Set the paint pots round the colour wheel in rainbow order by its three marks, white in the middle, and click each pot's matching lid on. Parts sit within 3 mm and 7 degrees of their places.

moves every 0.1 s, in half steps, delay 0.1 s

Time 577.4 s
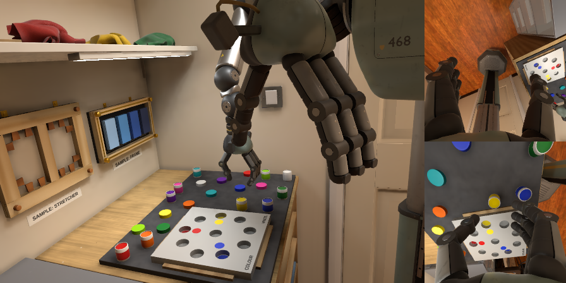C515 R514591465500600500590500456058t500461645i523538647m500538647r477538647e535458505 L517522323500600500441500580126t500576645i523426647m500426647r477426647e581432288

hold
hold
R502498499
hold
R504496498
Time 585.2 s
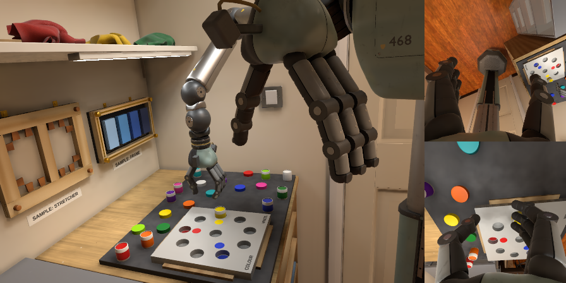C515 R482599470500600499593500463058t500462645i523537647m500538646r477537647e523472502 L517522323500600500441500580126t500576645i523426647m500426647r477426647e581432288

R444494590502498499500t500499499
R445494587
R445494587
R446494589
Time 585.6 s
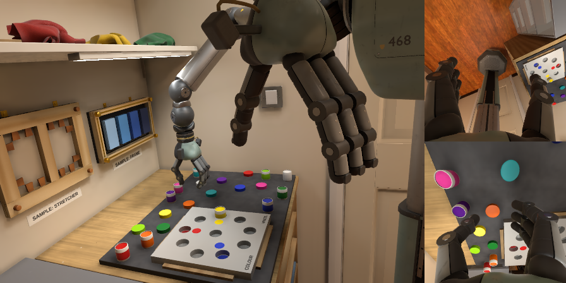C515 R469598490501600500593499464058t500461645i523537647m500537647r477537647e522473501 L517522323500600500441500580126t500576645i523426647m500426647r477426647e581432288

R445496587
R452506579
R461516562
R476520540501500502500
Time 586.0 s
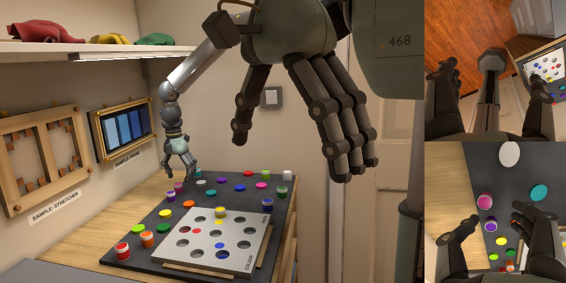C515 R458600507501600500593499464058t500461645i523537647m500537647r477537647e517479497 L517522323500600500441500580126t500576645i523426647m500426647r477426647e581432288

R490518519
R500510504
hold
hold
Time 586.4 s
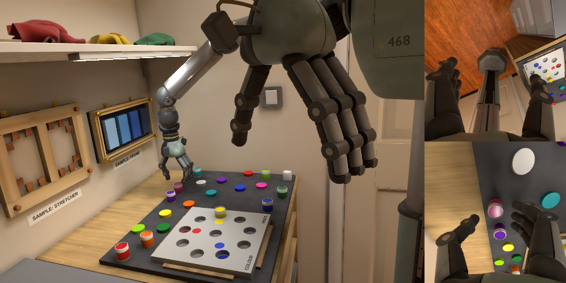C515 R456603510500600500593500464058t500461645i523537647m500537647r477537647e515482496 L517522323500600500441500580126t500576645i523426647m500426647r477426647e581432288

hold
hold
R502512499t500502500i500498500m500498500r500498500
R502526499t500505500i500495500m500495500r500495500
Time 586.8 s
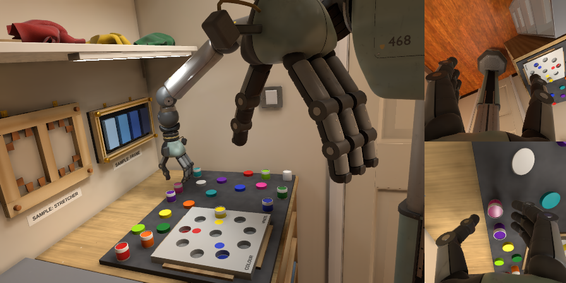C515 R456604510500600500593500464058t500461645i523537647m500537647r477537647e514483496 L517522323500600500441500580126t500576645i523426647m500426647r477426647e581432288

R504528498t500508500i500491500m500491500r500491500
R504524498t500511500i500489500m500489500r500489500
R504518498t500512500i500489500m500489500r500489500
R503508501t500502500i500498500m500498500r500498500
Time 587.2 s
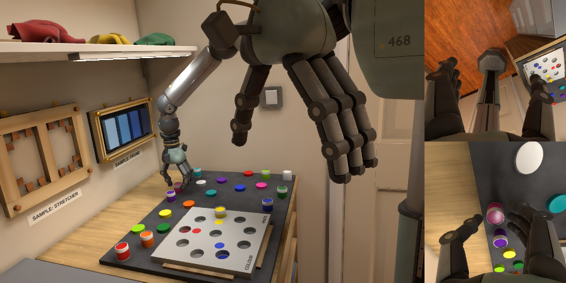C515 R456610510500600500593500464037t500471645i523526647m500526647r477526647e513487494 L517522323500600500441500580126t500576645i523426647m500426647r477426647e581432288

R504504500t500506499i500496499m500496499r500496499
R504502500t500502500i500497500m500497500r500497500
Rt500501500i500499500m500499500r500499500
Rt500505499i500497499m500497499r500497499
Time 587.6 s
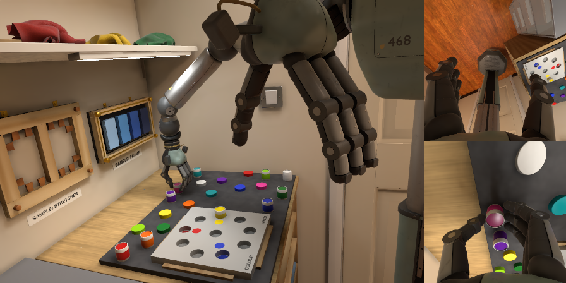C515 R456611510500600500593500464032t500474645i523523647m500524647r477523647e512488493 L517522323500600500441500580126t500576645i523426647m500426647r477426647e581432288

Rt500510497i500496498m500495498r500496498
Rt500512496i500494498m500493498r500494498
R504492498t500510497i500496499r500496499
R504484498i500497500m500490498r500497500
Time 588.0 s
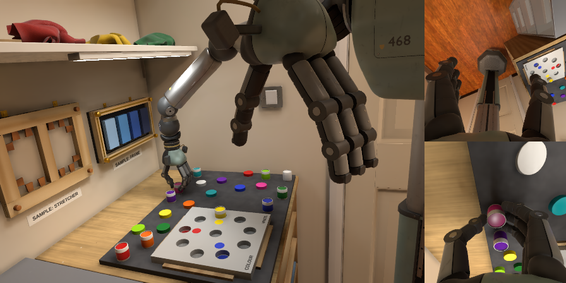C515 R456611510500600500593500464028t500479643i523518645m500525647r477518645e513488493 L517522323500600500441500580126t500576645i523426647m500426647r477426647e581432288

R504468498i500498500m500489497r500498500
R504452491t500505499
R509442466t500504499m500491498
R512442434t500503500i500501501r500501501
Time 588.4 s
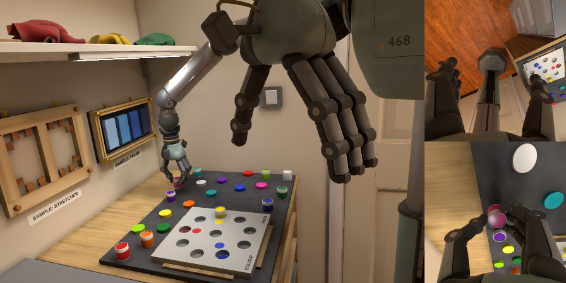C515 R457602506500600500593500464029t500478644i523517645m500525647r477517645e516481497 L517522323500600500441500580126t500576645i523426647m500426647r477426647e581432288

R516456412t500502500m500492499
R515476398500502500500t500502500i500502501m500493499r500502501
R515490394t500502500m500494499
R516496396499502498500t500501500i500502501r500502501
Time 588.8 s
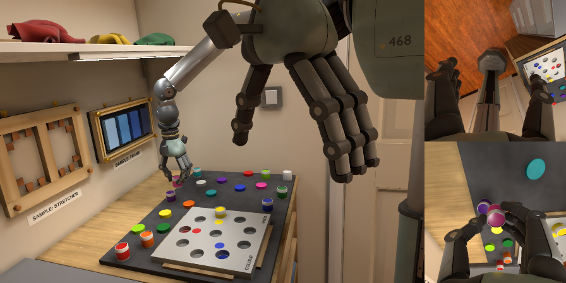C515 R459596485499600500593501463029t500477645i523518646m500524647r477518646e518477498 L517522323500600500440500580126t500576645i523426647m500426647r477426647e581432288

R518500395499502498500t500501500m500495499
R518500390500502500500t500500499i500502500m500496499r500502500
R518498390498504501500t500500499
R518498395
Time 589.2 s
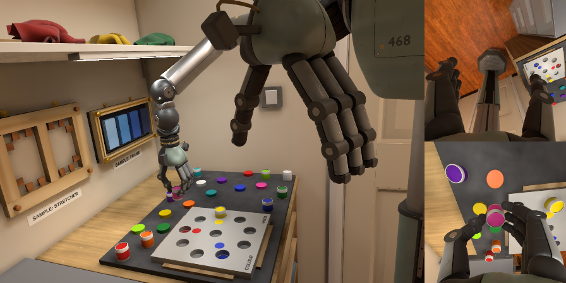C515 R463596461500600500592500461030t500475645i523520646m500524647r477520646e514481495 L517522323500600500441500580126t500576645i523426647m500426647r477426647e581432288

R518498395500502500500t500502500m500496499
R516498396t500506499i500499500m500495499r500499500
R515498394500502500500t500508498i500497499m500493498r500497499
R516500396e461538453
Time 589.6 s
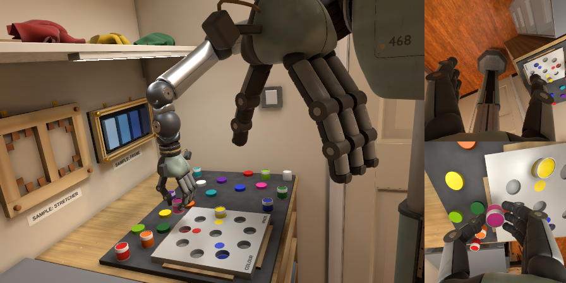C515 R465596438500600500592500460029t500476644i523520646m500523647r477520646e507489488 L517522323500600500441500580126t500576645i523426647m500426647r477426647e581432288

R516506405500502500500t500506499i500498500r500498500e461536449
R514510422t500504499m500494498e467532452
R513516449t500503500i500501501r500501501
R506516474t500502500m500495499
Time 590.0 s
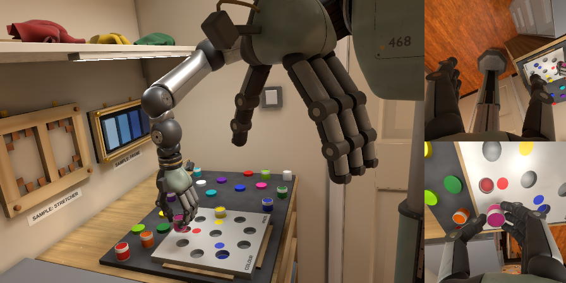C515 R468599421500600500591500459029t500477645i523518646m500524647r477518646e500496479 L517522323500600500440500580126t500576645i523426647m500426647r477426647e581432288

R504508491t500501500i500502500r500502500
Rt500501500m500496499
R503498501t500501500i500502500r500502500
hold
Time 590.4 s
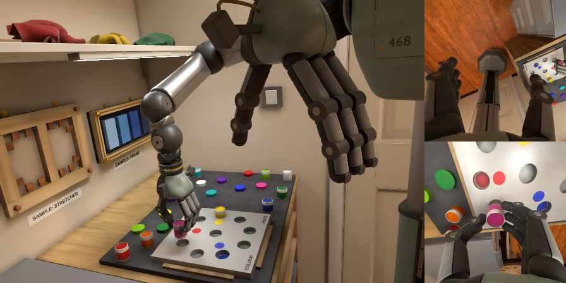C515 R468600420500600500591500459030t500475645i523520646m500524647r477520646e500497478 L517522323500600500441500580126t500576645i523426647m500426647r477426647e581432288

Rm500497499
Rt500501499
R504498500501500502500
R504498500502500508500t500502499m500496499
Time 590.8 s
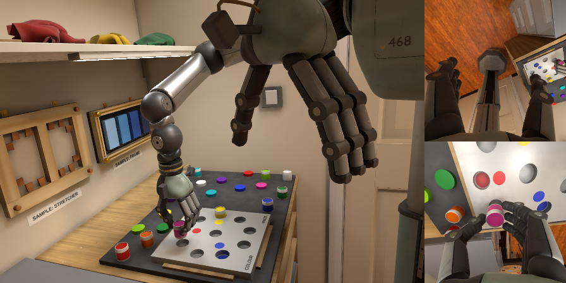C515 R468600419499600500591501459030t500475645i523520646m500523647r477520646e500497478 L517522323500600500441500580126t500576645i523426647m500426647r477426647e581432288

R504502498505500513500t500504499i500499500r500499500
R505512497507500517500t500506499m500495499
R508522498507500517500i500498500r500498500
R508522498507500517500
